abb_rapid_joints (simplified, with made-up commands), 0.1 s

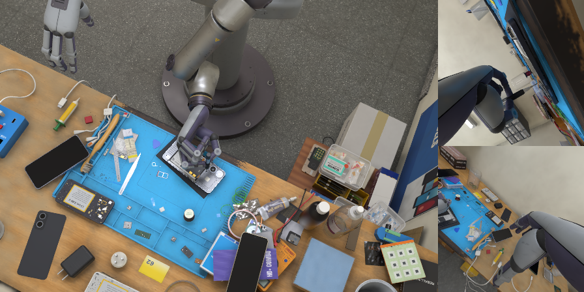R joints -13 17 104 -48 33 42, 562 -234 276, 0 0 -100, 100 0 0, 106, tips 16 -12 136, 28 115 137, 5 116 138, -18 116 134. L joints -23 69 91 37 -77 -117, 689 121 89, 64 76 -6, -77 64 -4, 0, tips 18 -40 113, 24 -60 114, 5 -32 78, -11 -28 71. Camera 1059 178 1154, -37 -4 -93, -28 96 7
T_ROB_R: MoveAbsJ [-13.4,16.9,104.5,-47.7,33.3,41.6], v10, fine, tool0;
T_ROB_R: g_MoveTo 105.6;
T_ROB_R: Set_thumb [16.4,-12.1,135.7];
T_ROB_R: Set_index [28.4,114.7,137.3];
T_ROB_R: Set_middle [5.5,115.7,137.9];
T_ROB_R: Set_ring [-17.6,115.8,133.9];
T_ROB_L: MoveAbsJ [-23.1,68.6,91.5,36.7,-77.0,-117.2], v10, fine, tool0;
T_ROB_L: g_MoveTo 0.0;
T_ROB_L: Set_thumb [17.6,-39.8,113.3];
T_ROB_L: Set_index [23.9,-60.5,114.3];
T_ROB_L: Set_middle [5.5,-31.8,78.4];
T_ROB_L: Set_ring [-11.0,-28.2,70.9];

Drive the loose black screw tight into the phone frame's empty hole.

T_ROB_R: MoveAbsJ [-13.4,16.9,104.5,-47.7,33.3,41.7], v10, fine, tool0;
T_ROB_L: MoveAbsJ [-21.0,66.7,97.8,27.7,-77.0,-112.9], v400, fine, tool0;
T_ROB_L: g_MoveTo 0.6;
T_ROB_L: Set_thumb [17.8,-48.7,105.5];
T_ROB_L: Set_index [22.9,-52.7,109.9];
T_ROB_L: Set_middle [5.5,-31.5,79.0];
T_ROB_L: Set_ring [-11.0,-28.4,70.6];
